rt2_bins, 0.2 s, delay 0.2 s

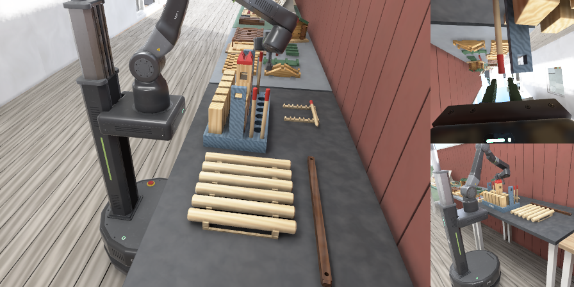R 488 218 1083, -22 91 -36, -97 -24 1, 23. Base. Camera 487 -1086 1454, -12 82 -56, 99 15 1

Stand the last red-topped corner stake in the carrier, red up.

0 128 128 129 128 128 128 201 128 128 128
